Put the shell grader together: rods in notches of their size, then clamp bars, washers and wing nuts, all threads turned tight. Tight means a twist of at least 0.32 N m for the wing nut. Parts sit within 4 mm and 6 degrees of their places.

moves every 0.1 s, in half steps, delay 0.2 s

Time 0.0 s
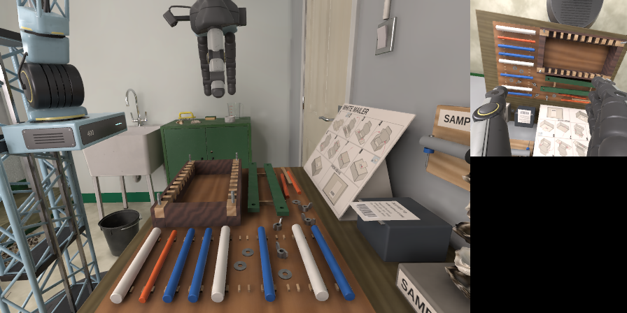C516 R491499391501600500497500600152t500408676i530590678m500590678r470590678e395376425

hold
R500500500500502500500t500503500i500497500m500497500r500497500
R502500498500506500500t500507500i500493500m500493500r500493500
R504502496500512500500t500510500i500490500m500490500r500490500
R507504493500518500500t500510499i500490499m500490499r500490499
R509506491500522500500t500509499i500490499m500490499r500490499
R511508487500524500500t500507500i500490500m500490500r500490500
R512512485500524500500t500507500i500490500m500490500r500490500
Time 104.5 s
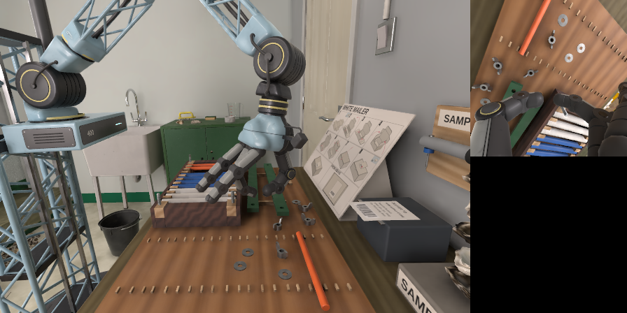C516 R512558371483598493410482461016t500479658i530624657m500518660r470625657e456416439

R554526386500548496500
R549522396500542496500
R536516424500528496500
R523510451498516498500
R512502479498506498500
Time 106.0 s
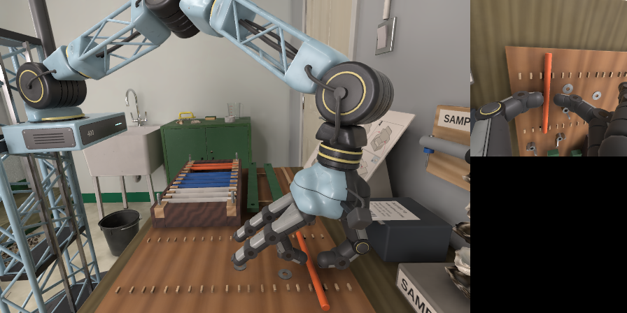C516 R529574338483599500402483505016t500479658i530624657m500518660r470624657e470452412

hold
hold
Rt500501500m500498499
Rt500505500m500494499
Rm500495500
Rt500504500m500495500
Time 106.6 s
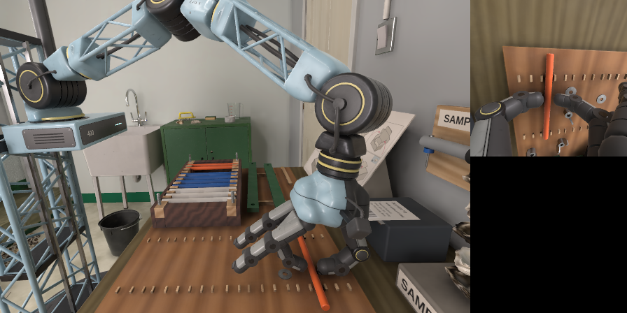C516 R529576338483599500402483505016t500479658i530624657m500518660r470625657e470454411

Rt500504500m500495500
Rm500495500
Rt500499500m500499500
Rt500500499i500498502m500497498r500497503
Rt500502498i500495505m500496497r500493506
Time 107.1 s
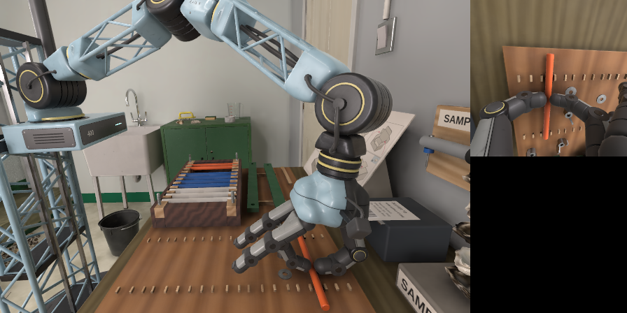C516 R529576338483599500402483505004t500484658i530624657m500512661r470625657e470454411

Rt500504498i500493506m500495497r500493506
Ri500492506r500492506
Ri500492506r500492506
Ri500492506r500492506
R500498500i500492505r500492505
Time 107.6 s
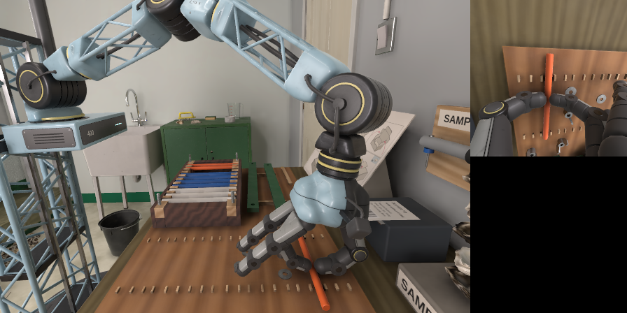C516 R529576338483599500402483505004t500484658i530617663m500511660r470617663e470454411

R500492500i500492505r500493504
R500484502500498500500i500492505r500495503
R498466504i500493504r500494503
R495450509500492500500
R489440525500478498500
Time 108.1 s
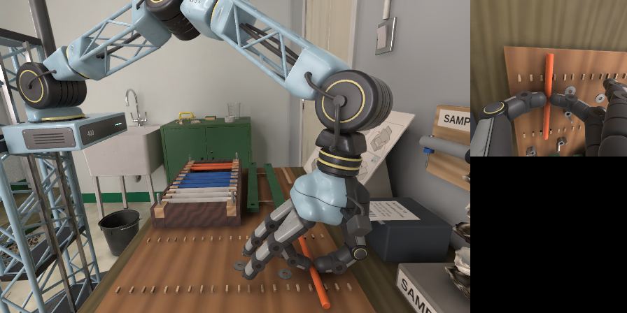C516 R529574338483599500402483505004t500484658i530606671m500511660r470606671e470453411

R479444550500464498500
R468454582500450496500
R457466603502442496500
R448474618502442498500
R447480622502448500500
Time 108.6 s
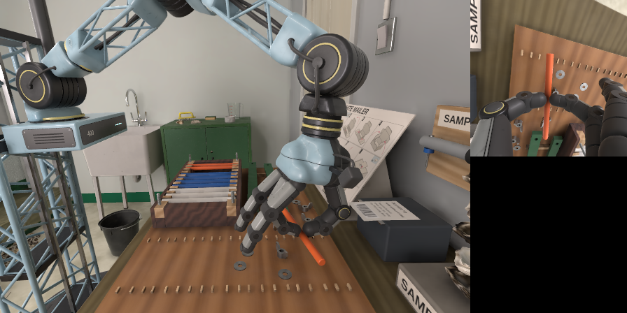C516 R525562347486599496403485481004t500484658i530601673m500511660r470601673e465435421

R449484624502452500500
R449488624502454498500
R447490622502456498500
R447492624502458500500e447436548
R447494624502458502500
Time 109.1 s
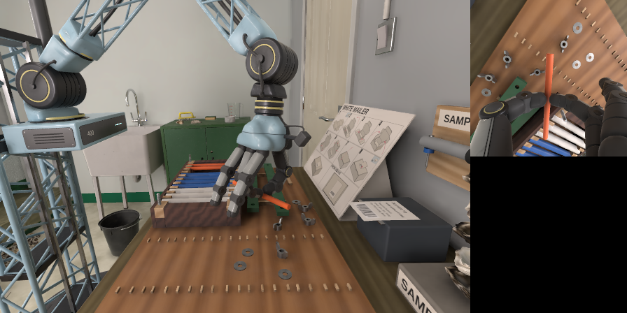C516 R511557378492599492422488439004t500484658i530601673m500511660r470601673e452411438

R447496622504458500500
R447496622504456500500
R447498622504454500500
R449500624504452500500
R449502622504450500500
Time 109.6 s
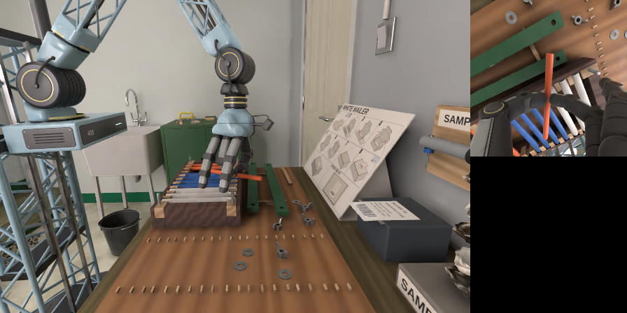C516 R497556409497600491450490414004t500484658i530601673m500511660r470601673e438396450

R452502614504454502500
R456504601504460502500
R470504574502474502500
R481504546502488500500
R490502519502496500500
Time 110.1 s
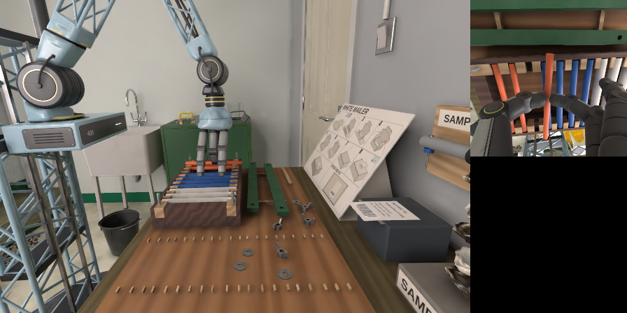C516 R484557439500600492490492401004t500484658i530601673m500511660r470601673e427388459

R496500504
hold
hold
R500508500498500502500
R500516500
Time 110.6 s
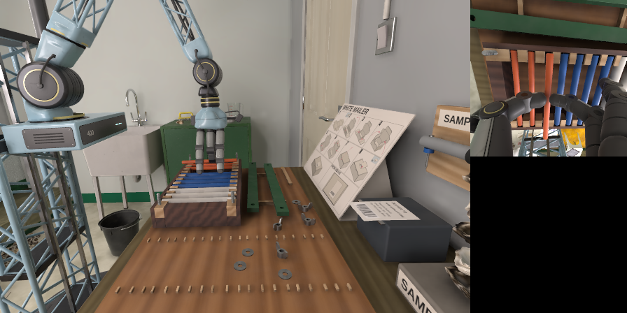C516 R481557445501600493496493400004t500484658i530601673m500511660r470601673e426388461

R500526502496500500500
R500530500494500501500t500502499m500496498r500499501e524518514
R500526500t500501500m500499500r500499500e521516512
R502516500t500499500m500501500r500500499e515510504
R500506500r500501500
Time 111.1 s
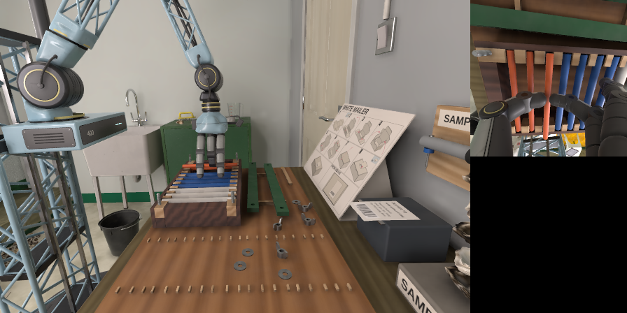C516 R481562445500600490496490401004t500484658i530601673m500511660r470601673e430391464

Rt500498500m500501500r500501500
Rm500502500
Rt500496500m500504500
Rt500497500r500499500
R500498500
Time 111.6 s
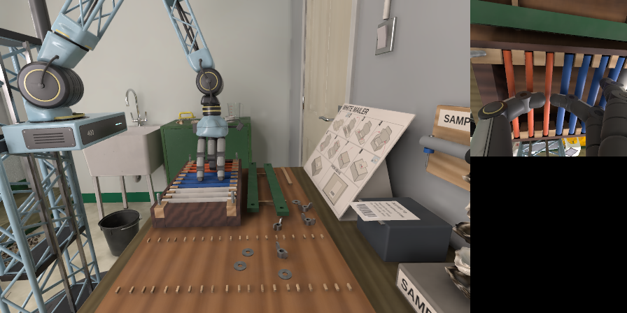C516 R481564445500599489496489401007t500482658i530602673m500512660r470602673e432392465

R500492500
R500480502
R500464502502500500500t500501500i500506497m500502500r500507497
R500448502506500499500i500514491r500513493
R500438502512500499500i500516489r500515490
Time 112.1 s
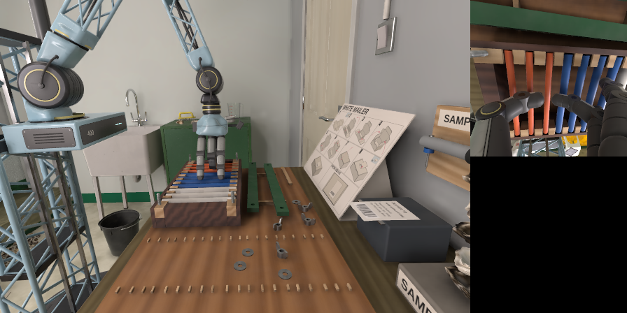C516 R481562445500599489496489401013t500480658i530601673m500516660r470601673e430391465

R500444500514502499500i500515489r500514490
R500458498514500499500i500510492r500511491
R500476498i500507495r500507494
R500490500504500500500i500504497
hold
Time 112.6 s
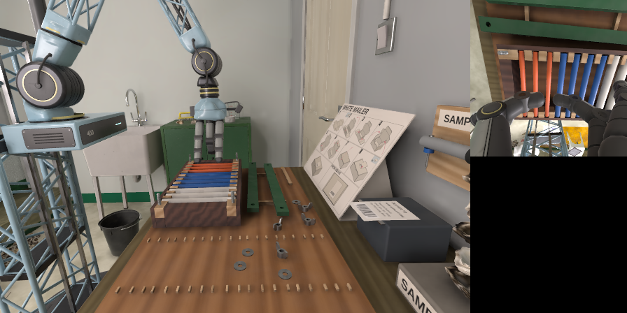C516 R481549446501600498495498400013t500481658i530620660m500518660r470622660e419383457

Rr500503497
Ri500502498r500505495
Rt500496504i500501499m500503503r500503497
Rt500479516i500493505m500520514r500496503
Rt500455522i500480514m500547521r500487509
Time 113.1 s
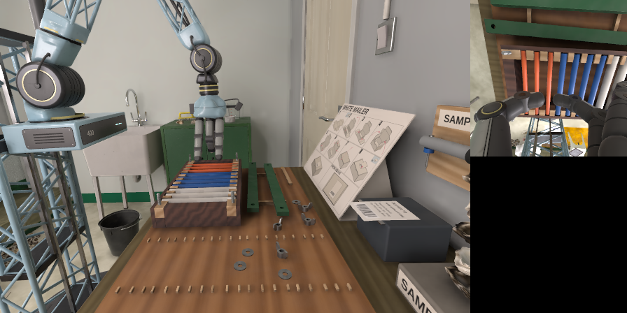C516 R481548446501600500495500400014t500481658i530622659m500518660r470619662e418382455

Rt500438515i500479514m500563514r500480513
Rt500450504i500480510m500546503r500484508
Rt500470497m500523497r500493503
Rt500483496m500512497
Rt500491497i500499499r500496500
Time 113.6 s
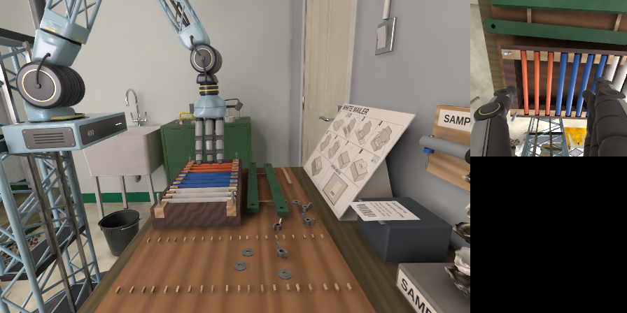C516 R481548446501600500495500400139t500419680i530593678m500581680r470595677e418382455

Rt500496498m500503499r500495501
R502500498500498500500t500502499i500496500m500495500r500493501
R502500498500494500500t500506499i500493500m500491500r500492500
R506498497500486500500t500509500i500491500m500490500r500490500
R510498497500480500500t500510500i500490500m500490500r500490500
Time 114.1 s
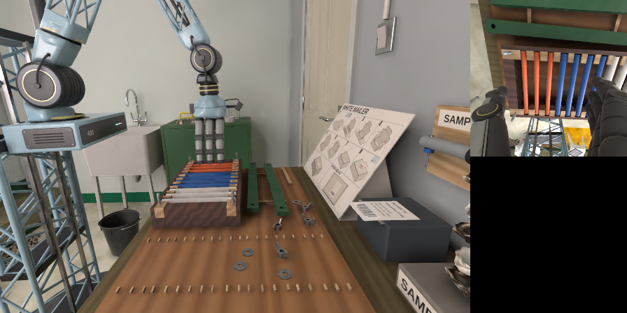C516 R481548446501600500496500400152t500410676i530588678m500586679r470588678e418383455

R513498495500474500500t500509500i500490500m500490500r500490500
R515498494500472500500t500508500i500490500m500490500r500490500
R517498494500472500500t500507500i500489500m500490500r500489500
R519498492498472500500t500506499i500489500m500490500r500489500
R523500490498472500500t500507499i500489500m500489500r500489500
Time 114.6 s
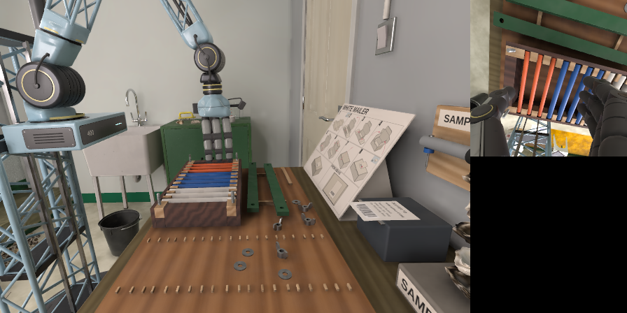C516 R484548445501600500517499401122t500424677i530572678m500570679r470571678e419383453

R525500491500472500500t500508499i500489500m500489500r500489500
R527500491500472500500t500509500i500489500m500489500r500489500
R529500489500472500500t500509500i500489500m500489500r500489500
R529502489500472500500t500510500i500489500m500489500r500489500
R531502489500470500500t500510500i500488500m500489500r500488500
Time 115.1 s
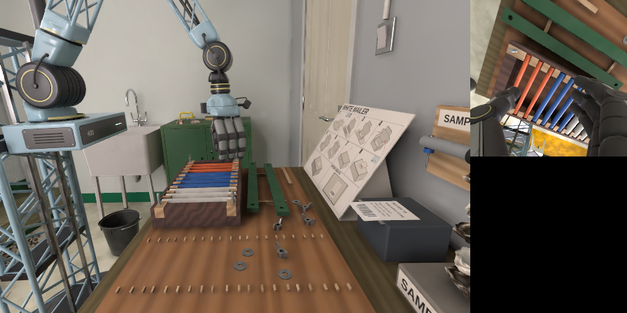C516 R491547442501600499541498409096t500434676i530555678m500553679r470554678e422385450

R533504488500470498500t500510500i500488500m500489500r500488500
R535504488500472498500t500510500i500488500m500488500r500488500
R535504486500472500500t500510500i500488500m500488500r500488500
R535504486500472500500t500511500i500488500m500489500r500488500
R535506486498472498500t500511500i500494500m500494500r500495500
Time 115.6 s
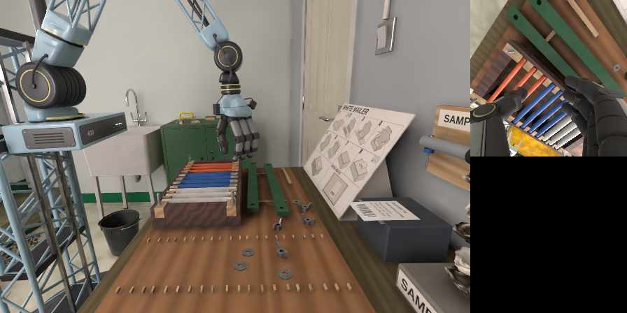C516 R499548440502600499563498423065t500448676i530537678m500536679r470537678e427388446

R535508488498472498500t500512500i500495500m500496500r500496500
R535508488500472498500t500512500r500498500
R535508486500472500500i500499500r500499500e519518470
R535508486500472498500t500507498i500495499m500495499r500495499
R535508488500470498500t500502500i500500499m500500499r500499500
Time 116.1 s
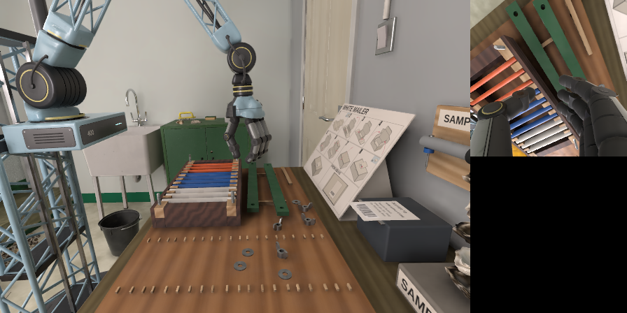C516 R508550436502600498581497441040t500464676i530527678m500527679r470528678e432392441

R533510488500470498500t500504500
R531510487500472500500t500507498i500498499m500498499r500497499
R531510489500472500500t500515495i500493498m500493498r500493498
R529512489500472498500t500500501i500501500m500501500r500501500
R527514491500472498500t500497502i500503501m500503501
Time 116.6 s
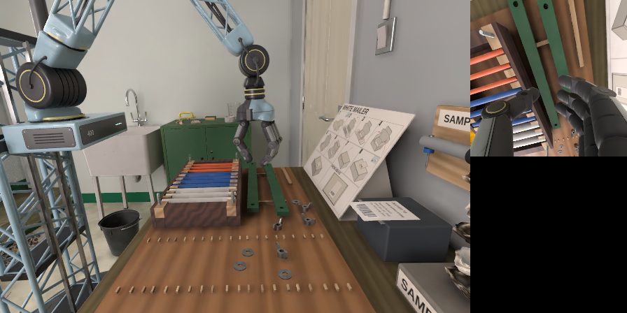C516 R517552433503600499593497464030t500472675i530525677m500525677r470525677e437397435

R527514489500472498500
R525514491500472500500t500497501i500502501m500502501
R523514491500476500500
R519514492500482498500
R517514494500488498500
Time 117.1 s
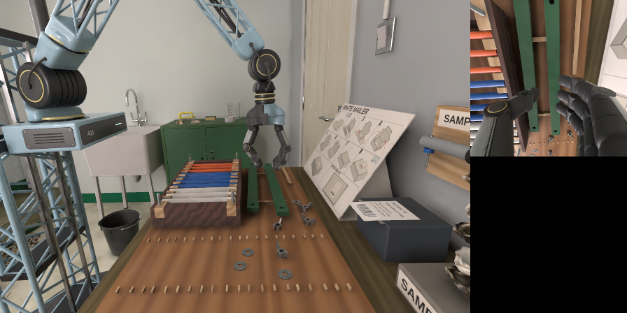C516 R524556431504600499599496488031t500472676i530526678m500526678r470526678e442402429

R512512497
R508510497500498500500
R506504497
R502500498
hold
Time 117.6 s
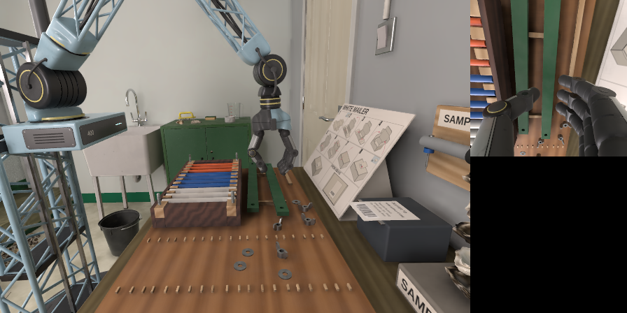C516 R527559430504600499600496496032t500471676i530527678m500527678r470526678e445406427

hold
R500514500
R500530502
R498548502
R498552502
R500540500
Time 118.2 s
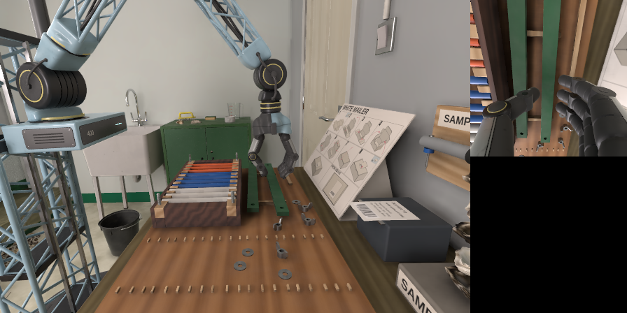C516 R528563430504600499600496496032t500471676i530527678m500527678r470526678e447408427

R500524500
hold
R498502500
R500500500
Rt500504500i500497500m500496500r500497500
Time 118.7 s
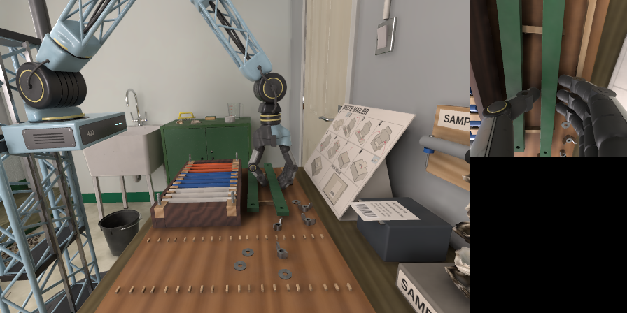C516 R527570430504600499600496496032t500471676i530527678m500527678r470526678e451413427

Rt500505500i500495500m500495500r500496500
Rt500505500m500495500r500496500
Rt500501500i500495500m500499500r500496500
Rt500504499i500499500m500498500r500499500
Rt500511496i500496498m500494498r500496498
Rt500519493i500492497m500491497r500493497
Rt500520492i500491497m500490496r500491497
